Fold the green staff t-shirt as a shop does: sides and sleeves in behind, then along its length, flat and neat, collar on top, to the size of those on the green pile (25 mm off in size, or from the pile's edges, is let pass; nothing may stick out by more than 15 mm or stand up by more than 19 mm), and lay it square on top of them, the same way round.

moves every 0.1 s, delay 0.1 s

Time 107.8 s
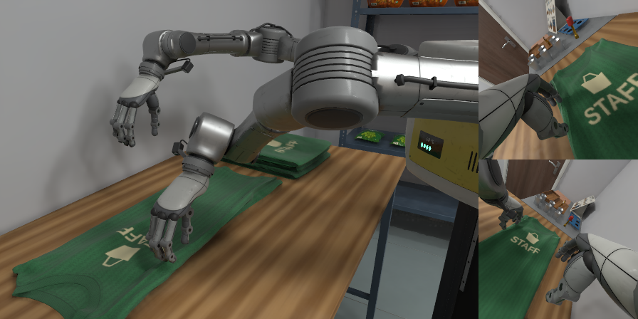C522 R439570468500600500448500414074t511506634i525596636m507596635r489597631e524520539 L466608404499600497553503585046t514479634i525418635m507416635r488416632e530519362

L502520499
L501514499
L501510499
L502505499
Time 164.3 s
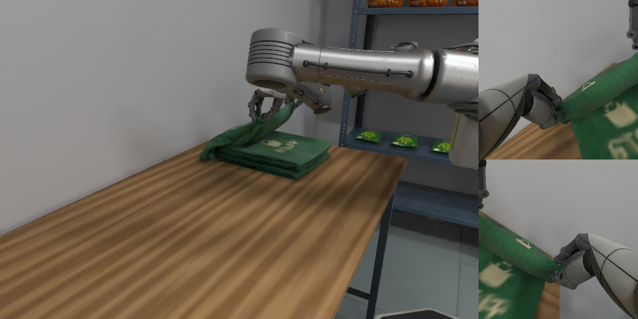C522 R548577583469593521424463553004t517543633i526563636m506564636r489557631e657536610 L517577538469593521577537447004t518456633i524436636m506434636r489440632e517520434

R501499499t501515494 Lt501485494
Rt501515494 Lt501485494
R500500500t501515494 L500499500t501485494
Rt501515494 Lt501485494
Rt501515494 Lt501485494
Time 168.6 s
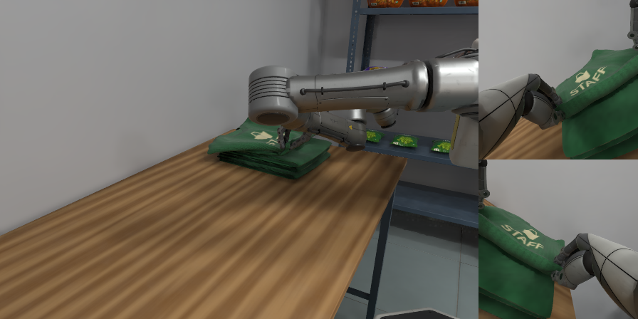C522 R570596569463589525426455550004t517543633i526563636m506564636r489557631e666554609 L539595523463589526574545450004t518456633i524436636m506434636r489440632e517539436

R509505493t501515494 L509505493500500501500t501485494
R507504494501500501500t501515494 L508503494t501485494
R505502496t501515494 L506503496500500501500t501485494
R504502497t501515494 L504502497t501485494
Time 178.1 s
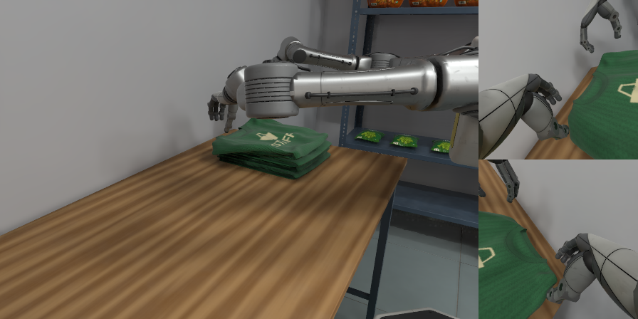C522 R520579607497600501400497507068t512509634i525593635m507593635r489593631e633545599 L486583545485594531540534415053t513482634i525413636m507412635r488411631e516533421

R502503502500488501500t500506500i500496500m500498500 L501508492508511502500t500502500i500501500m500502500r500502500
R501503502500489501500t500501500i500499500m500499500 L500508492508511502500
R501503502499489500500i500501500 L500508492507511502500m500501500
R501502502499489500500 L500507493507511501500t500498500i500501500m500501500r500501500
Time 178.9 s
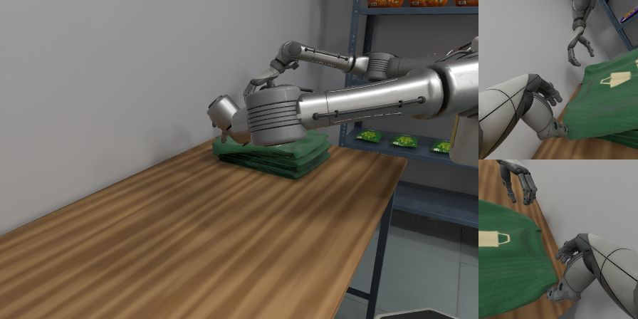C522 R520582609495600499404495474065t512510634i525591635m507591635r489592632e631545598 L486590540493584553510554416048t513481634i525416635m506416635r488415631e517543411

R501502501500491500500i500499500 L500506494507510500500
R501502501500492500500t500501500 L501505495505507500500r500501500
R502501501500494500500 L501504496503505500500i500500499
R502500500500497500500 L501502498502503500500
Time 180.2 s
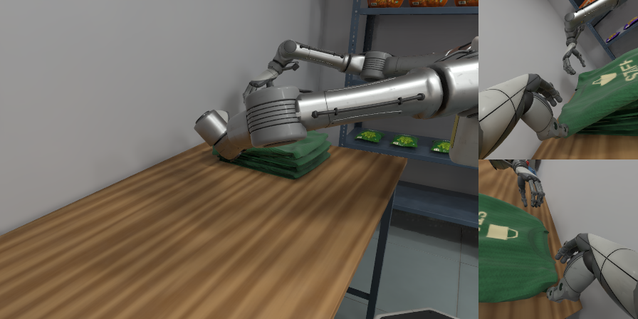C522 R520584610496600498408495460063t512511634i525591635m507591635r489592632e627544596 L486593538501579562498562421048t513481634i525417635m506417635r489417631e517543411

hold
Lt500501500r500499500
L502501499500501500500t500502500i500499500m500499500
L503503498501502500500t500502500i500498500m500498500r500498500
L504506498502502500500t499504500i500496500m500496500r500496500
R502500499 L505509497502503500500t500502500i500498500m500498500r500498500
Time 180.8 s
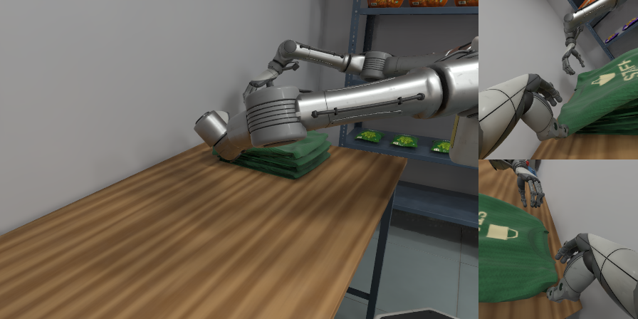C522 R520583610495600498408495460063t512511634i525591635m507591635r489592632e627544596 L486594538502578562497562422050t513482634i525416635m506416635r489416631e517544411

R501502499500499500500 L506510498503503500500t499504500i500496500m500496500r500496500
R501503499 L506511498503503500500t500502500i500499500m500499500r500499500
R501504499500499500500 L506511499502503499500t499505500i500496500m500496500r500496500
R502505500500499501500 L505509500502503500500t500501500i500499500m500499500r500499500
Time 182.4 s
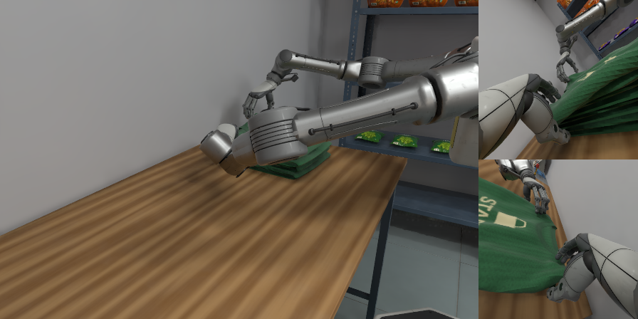C522 R520595610495600497412495453063t512511634i525591635m507591635r489592632e624549593 L493605547508574567491567426071t511493634i525406635m507406635r488405631e519555420

R502503500 L494494504
R501503499 L493494504i500501500m500501500
R502502499 L494495503
R502501499 L496496502
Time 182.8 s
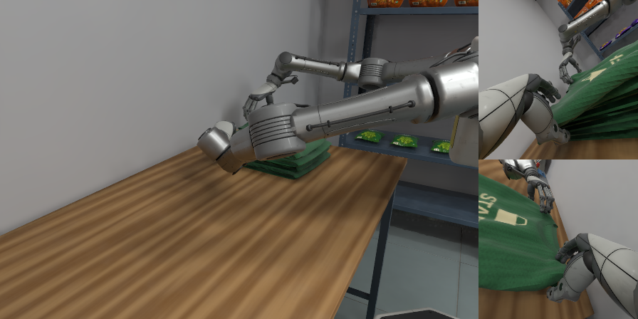C522 R520597610495600497412495453063t512511634i525591635m507591635r489592632e624550592 L491603549508574567491567426070t512492634i525406635m507406635r488405631e519554424

L499497501
hold
hold
L501499499
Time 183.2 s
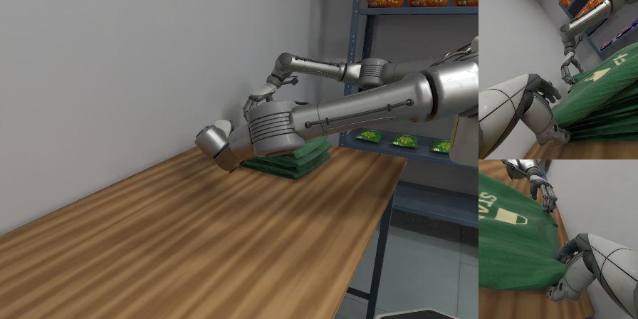C522 R520597610496600497412495453063t512511634i525591635m507591635r489592632e624550592 L489603550508574567491567426069t512492634i525407635m507406635r488405631e519553425

hold
hold
L501499499
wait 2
Rt500502500i500498500m500497500r500497500 L497498499t500499500i500501500m500501500r500502500
Rt500503500m500499500r500494500 L493497500t500498500i500502500m500502500
Rt500501500m500499500r500499500 L491496501t500497500i500503500m500501500r500505500
Rt500503500i500496500m500496500r500498500 L492496501t500491500i500506500m500502500r500506500
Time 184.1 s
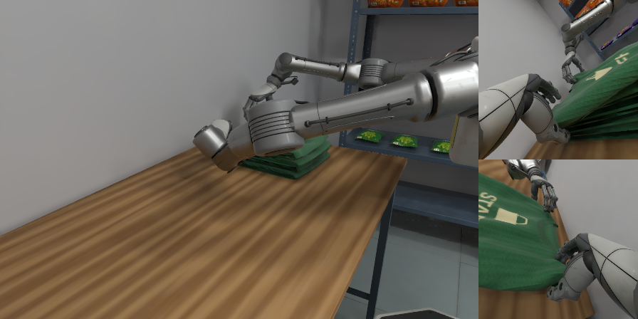C522 R520597610496600497412495453060t512513634i525589635m507589635r489589632e624550592 L488602550508574567491567426068t512491634i525408635m507407635r488407631e519552426

Rt501504500i500495500m500495500r500497500 L494497500t500498500i500502500m500503500r500502500
Ri500495500m500495500r500495500 L496498499t500497500i500503500m500502500r500502500
Rt501504500i500496500m500496500r500495500 L496497498t500492499i500506500m500504500r500505500
Rt501504500i500496500m500495500r500496500 L497497498t500498500i500502500m500502500r500503500
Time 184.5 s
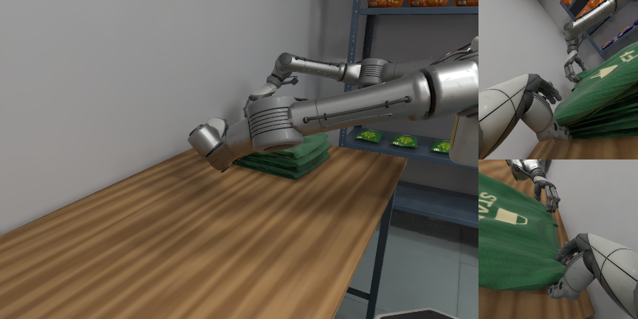C522 R520597610495600497412495453052t513516634i525584635m507585635r489585632e624550593 L484602550508574567491567426059t512487634i525412635m507410635r488411631e519551429

Rt501504500 L498497497i500501500m500501500r500502500
Rt500504500i500497500m500498500r500496500 L499498497t500496500i500503500m500502500r500504500
Rt501511498i499493499m500497499r500493500 L499498497t500499500i500501500m500501500r500501500
Rt501518496i499489498m500494498 L499498498501500500500t501497500i500504500m500504500r500503500
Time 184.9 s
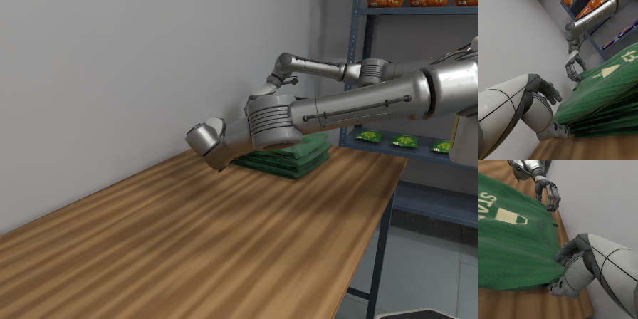C522 R520597610496600497412495453043t514521634i525580635m507580635r489581632e624550593 L483601549508574567491567426053t513483634i525416635m506412635r488415631e518551429

R501500499t501517496i499490498m500493498r500495500 L499497498t500498500m500505500r500503500
Rt500512497i500493499m500494499r500496500 L499498497t501496500i500504500m500505500r500504500
Rt499507499i500495500m500495500r500496500 L499498497i500504500m500505500r500504500
Rt499504499i500495499m500496500r500495500 L500498497501500500500t501497500i500504500m500505500r500504500
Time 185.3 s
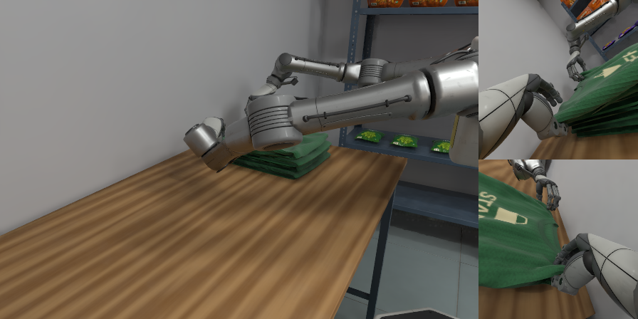C522 R520598610496600497412495453015t517539630i524568633m507573633r489573632e624550592 L482600549508573567491568427044t514479634i525420635m506418635r489419631e518551428

Rt499503499i500496499m500496500r500495500 L501497497t501497500i500504500m500505500r500504500
Rt499502500i500497500m500497500r500496500 L501497497501500500500t501497500i500504500m500505500r500504500
Rt499501501r500497500 L500497497502500500500t501497500i500504500m500505500r500503500
Rt499503500i500497500m500497500r500497500 L500498497t501497500i500504500m500505500r500504500
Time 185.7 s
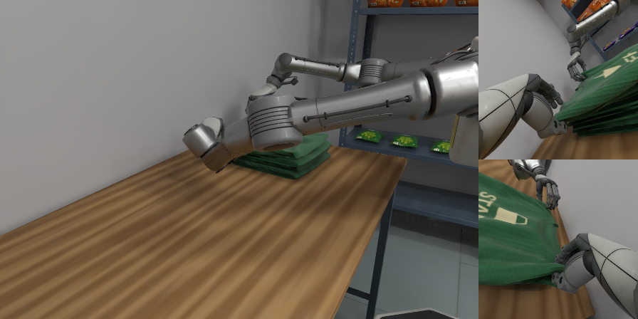C522 R520598610496600497412495453007t518543630i524564633m507568634r489567632e624550592 L481600548508573568491569428035t514475634i525425635m506424635r489425631e518551428

Rt499504499i500496499m500497500r500497500 L500498497501500499500t501497500i500503500m500504500
Rt499505499i500496499m500496500r500497500 L501498497501500499500t501497500i500504500m500504500r500504500
Rt499505499i500495499 L501498497501500500500t501497500m500503500r500503500
Rt499506498i499495499m500497499r500498500 L501498497t501496500i500504500m500504500r500504500
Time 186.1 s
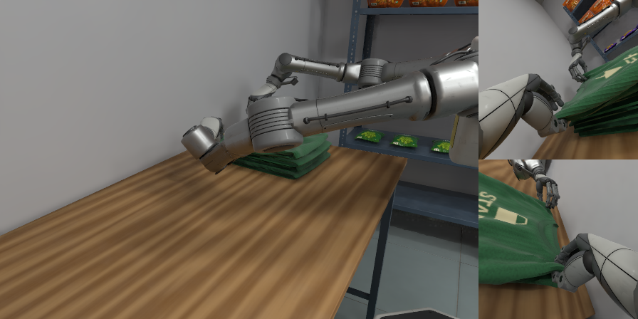C522 R520598610496600497412495453003t518544631i524562633m507565634r489564632e624550592 L481599547508571570492570429026t515472634i525429635m506429635r489429631e518551427

Rt500507497i499494498m500496499r500497500 L501498497i500503500m500504500r500504500
Rt500508497i499493498 L501499497t501496500i500504500m500504500r500504500
Rt500508497 Li500504500m500503500r500503500
R502498499t500508497 L501499498t501497500i500504500m500504500r500504500
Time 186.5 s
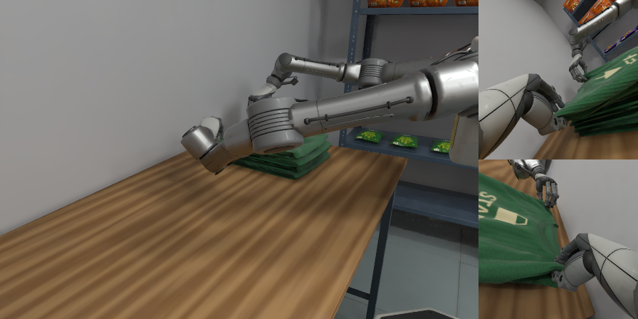C522 R520598610495600497412495453002t518544631i524562634m507563634r489561632e624550592 L480599546508571570492570429017t516468634i525434635m506434635r489434631e518551426

Rt500509497i499493498m499497499r500499500 L502499498t501497500i500504500
Rt500509497 L502499497t501496500i500504500m500504500r500504500
Rt500509497 Li500504500m500505500r500505500
Rt500510497i499492497m500496499r500498499 L501499498t501497500i500505500m500505500r500505500
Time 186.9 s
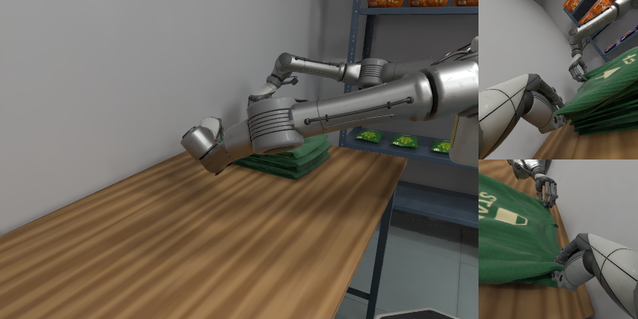C522 R520598610495600497412495453001t518544631i524562634m506562634r489560632e624550592 L481599545508571570492570429009t516464634i525439635m506439635r489438631e518551425

Rt500510497 Lt501496500i500505500m500505500r500505500
Rt500510497 Li500505500m500505500r500505500
Rt500510496i499491497 Lt501496500i500506499m500506499r500506500
Rt500510496m500496498r500499500 Lt501495500
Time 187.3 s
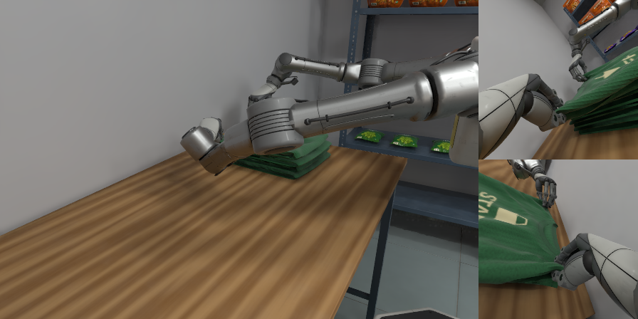C522 R520598610496600497412495453001t518545632i524562635m506562635r489558631e624550592 L480599545508571570492570429002t516462634i525443636m506444636r489445632e518551425

Rt500510496 Lt501497500i499504499m500502499
Rt500511496 Lt501489497i498506498m500504498
R502498499t500511496 Lt502482494i497510496m499507497
Rt500511496 Lt503477492i497513495m499508496
Rt500511496m500495499 Lt502478492
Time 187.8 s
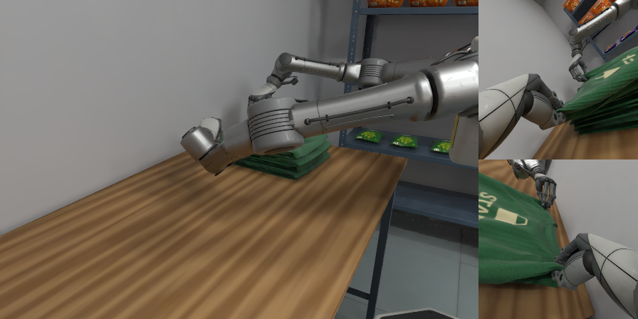C522 R520597610496600497412495453001t518545632i524562635m506562634r489558631e624550592 L480599545508571570492570429000t516461635i525446636m507446636r489449632e518551425

Rt500511496 Lt502478492m500508496
R502499499t500511496i499490497r500499500 Lt503478492i495512495
Rt500511496 Lt503478492
Rt501512496m500495498r500499500 Lt503477492
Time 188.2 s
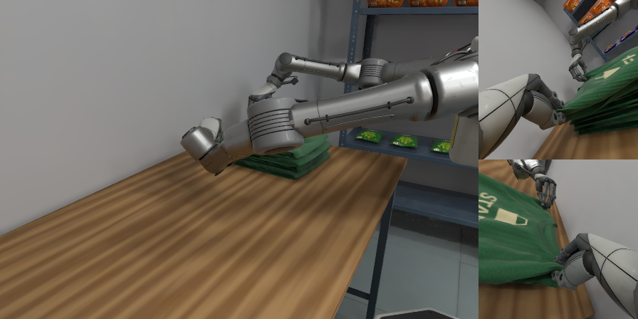C522 R520597610496600497412495453001t518544632i525561635m506561635r489557631e624550593 L480599545508571570492570429000t517461635i527447636m507446636r489449632e518551425

Rt501512496i498490497r500499500 Lt503478492
Rt501513496 Lt503478492
Rt501513495i498489496m499495498r500498500 Lt503478492m498509496
Rt501514495m499494498 Lt503478492
R502499499t501514495 Lt503478492
Rt501514495 Lt503477492
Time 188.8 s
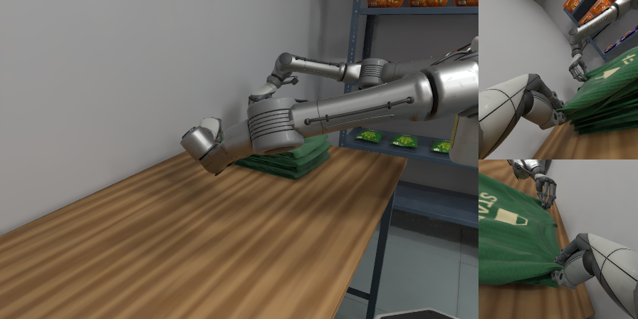C522 R520597610496600497412495453000t518544633i524561636m506560636r489555631e624550593 L480599545508571570492570430000t517461635i526446636m506447636r489449632e518551425

R502498499t501514495i499488496r500499500 L502498499t503477492
R502496499500499501500t501514494m500494497 L502496499t503478492
R502493499499499502500t501514494 L502493500t503477492
R503490499498499503500t501515494r500499500 L503489500t503477492
R504487499498499504500t501515494 L503486500499501500500t503477492
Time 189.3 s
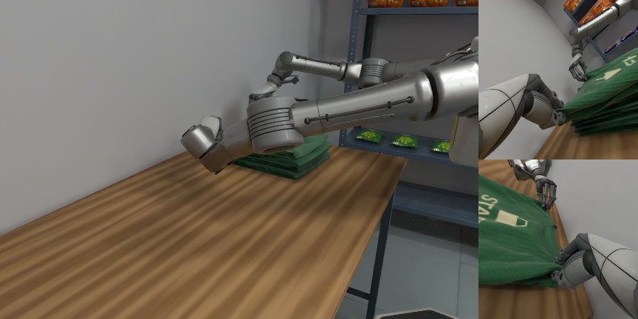C522 R520596610494600496413493452000t518544633i525560636m506560635r489555632e625550593 L481597545508571570492570429000t517461635i526446636m506447636r489449632e518551424

R504485499498499504500t501515494 L503484499t503477492
R504484499498499504500t501515494 L503483500499501500500t503477492
R504484498498499504500t501515494 L504484500499501500500t503477492
R504485498498500504500t501515494 L503484499t503477492
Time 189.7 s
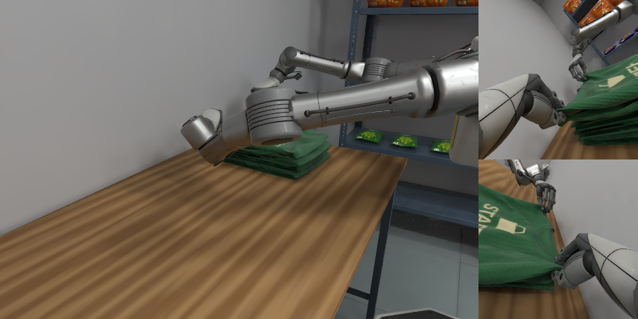C522 R521590609488599494414487451000t518544633i525560636m506560635r489554632e628550595 L482591545509572569491569429000t517461635i526446636m506447637r489449632e517546423

R504484498497500503500t501515494 L504483499499501500500t503477492e498486503
R505485498497499503500t501515494 L505483498499502500500t503477492e499485502
R505485497498499504500t501515494 L505483498t503477492e498488503
R505486497498500503500t501515494 L505484498499501500500t503477492e499490501
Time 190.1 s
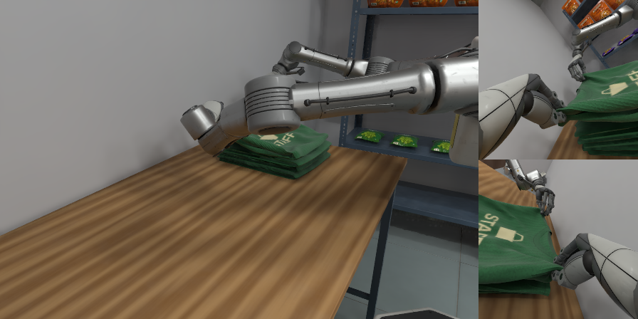C522 R522584609483598490415481451000t518544633i525560636m506560635r489554632e631549597 L483585545510573568490568428000t517461635i526446636m506447637r489449632e516540422

R506485497498500503500t501515494 L505483498499501500500t503477492e500488500
R506486497498499503500t501515494 L506484498t503477492
R506488497t501515494 L505487498499501500500t503477492
R504489497499500502500t501515494 L504489498t503477492
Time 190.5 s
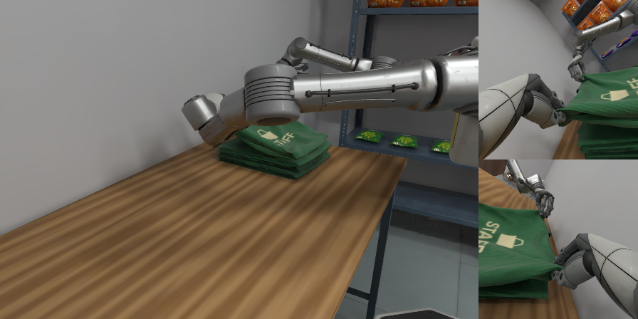C522 R524579608479597488416476451000t518544633i525560636m506560635r489554632e635549599 L485579544511574567489568427000t517460635i526446636m506447637r489449632e516536420

R503492497t501515494e501497501 L503491498t503477492
R503495498499500501500t501515494e499495501 L503494498t503477492
Rt501515494e497497499 L502496499500501501500t503477492
Rt501515494 Lt503477492
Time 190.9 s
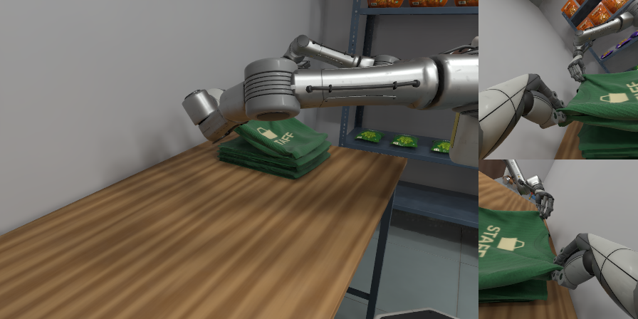C522 R525576607478597487417474451000t518544633i525560636m506560635r489554632e637548601 L486576544511574566488567427000t517460635i526446636m506446637r489449632e516533419

Rt501515494 Lt503477492
Rt501515494 Lt503477492
Rt501515494 Lt503477492
Rt501515494 Lt503477491
Rt501515494 Lt503477491
Rt501515494 Lt503477492
Rt501515494 Lt503477492
Rt501515494 Lt503477492
Rt501515494 Lt503477492
Rt501515494 Lt503477492
Rt501515494 Lt503477492
Rt501515494 Lt503477492
Rt501515494 Lt503477491
Rt501515494 Lt503477491
Rt501515494 Lt503477492
Rt501515494 Lt503477492
Rt501515494 Lt503477492
Rt501515494 Lt503477492
Rt501515494 Lt503477492
Rt501515494 Lt503477492
Rt501515494 Lt503477491
Rt501515494 Lt503477491
Rt501515494 Lt503477492
Rt501515494 Lt503477492
Rt501515494 Lt503477492
Rt501515494 Lt503477492
Rt501515494 Lt503477492
Rt501515494 Lt503477492
Rt501515494 Lt503477492
Rt501515494 Lt503477491
Rt501515494 Lt503477491
Rt501515494 Lt503477492
Rt501515494 Lt503477492
Rt501515494 Lt503477492
Rt501515494 Lt503477492
Rt501515494 Lt503477492
Rt501515494 Lt503477492
Rt501515494 Lt503477491
Rt501515494 Lt503477491
Rt501515494 Lt503477492
Rt501515494 Lt503477492
Rt501515494 Lt503477492
Rt501515494 Lt503477492
Rt501515494 Lt503477492
Rt501515494 Lt503477492
Rt501515494 Lt503477492
Rt501515494 Lt503477491
Rt501515494 Lt503477491
Rt501515494 Lt503477492
Rt501515494 Lt503477492
Rt501515494 Lt503477492
Rt501515494 Lt503477492
Rt501515494 Lt503477492
Rt501515494 L501500499t503477492
R501501500t501515494 L501502499501499500500t503477491
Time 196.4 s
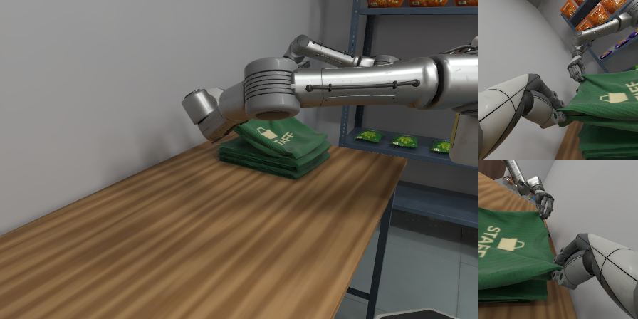C522 R525576607478597487417474451000t518544633i525560636m506560635r489554632e637548601 L485576544511574566487567427000t517460635i526446636m506446637r489449632e516532420

R500504500t501515494 L500505499502499499500t503477491
R499506500t501515494 L499508499503499499500t503477492
R499508500t501515494 L499511500503500499500t503477492
R499509500t501515494 L499513500504499500500t503477492
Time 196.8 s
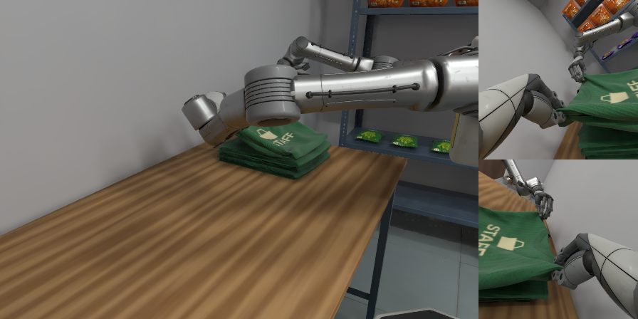C522 R524578607478597486417474451000t518544633i525560636m506560635r489554632e636549600 L485579544511572568489569429000t517460635i526446636m506446637r489449632e516536419

R498510500t501515494 L499514500505499500500t503477492
R498510500t501515494 L498514499505499499500t503477492
R498510500t501515494 L498514500505499499500t503477492
R499511500t501515494 L498514500505499500500t503477491
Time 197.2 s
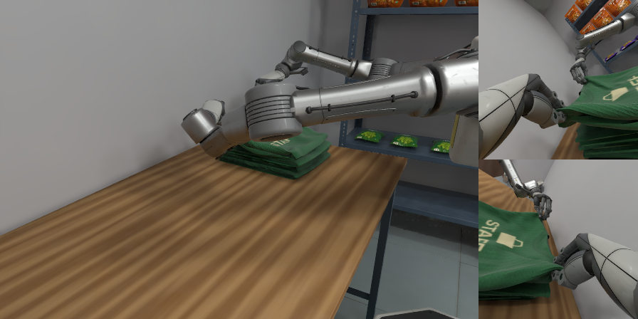C522 R523583608478597486417474451000t518544633i525560636m506560635r489554632e635551599 L484585544511567573490574433000t517460635i527446636m506446637r489449632e517543420

R499510500t501515494 L498513500504499500500t503477491
R499508500t501515494 L499512500504499499500t503477492
R499506500t501515494 L500510499503499499500t503477492
R500504499t501515494 L500507499502499500500t503477492
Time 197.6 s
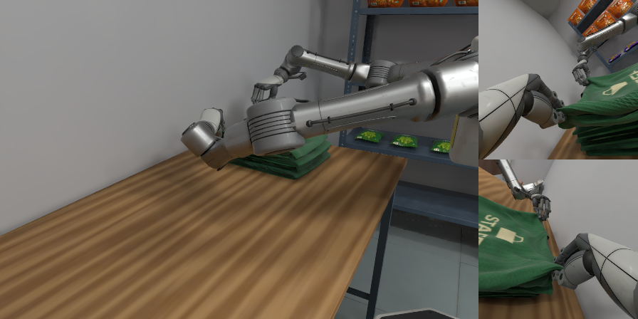C522 R522587608478597486417474451000t518544633i525560636m506560635r489554632e634553598 L482590545511563577492578438000t517460635i527446636m506446637r489449632e518551422

R500502499t501515494 L500503500t503477492
Rt501515494 L501500500501500500500t503477491
Rt501515494 Lt503477491
Rt501515494 Lt503477491
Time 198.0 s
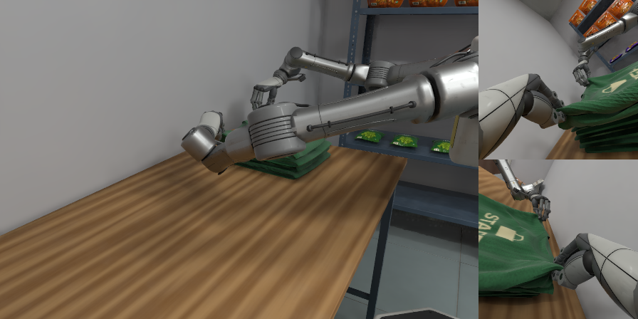C522 R521588608478597486417474451000t518544633i525560636m506560635r489554632e633553597 L482592545510562578492579439000t517460635i527446636m506446637r489449632e519554422

Rt501515494 Lt503477492
Rt501515494 Lt503477492
Rt501515494 Lt502479492i496512495m500507496r500499500
Rt501515494 Lt501487495i497505497m500502497r500495500
Rt501515494 L501498499t501494498i498499499m500498498r500494500
Rt501515494 L501497499t500500499i499491501m500493499r500492500
Rt501515494 L501497499t500499499i499497499m500496499r500495500
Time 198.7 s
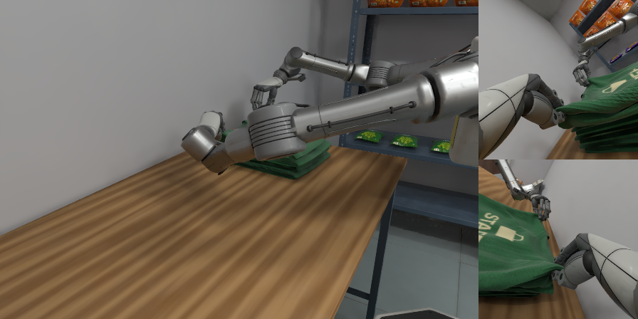C522 R521588608478597487417474451000t518544633i525560636m506560635r489554632e633553597 L482592545510561578492579439000t517459635i526443636m506444636r489445631e519554422

Rt501515494 L501497499t500502500i499495499m500494500r500494500
Rt501515494 L501497499i499499499m500497500r500497500
Rt501515494 Lt499504500i500496500m500496500r500495500
Rt501515494 Lr500497500
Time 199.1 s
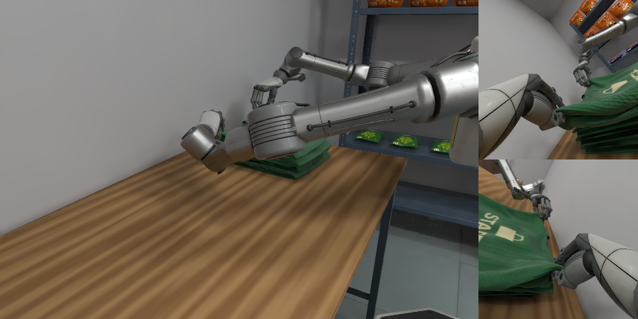C522 R521588608478597487417474451000t518544633i525560636m506560635r489554632e633553597 L482591545510562578492579439006t517460634i524438635m506437635r489438631e519553422

Rt501515494
Rt501515494
Rt501515494
Rt501515494
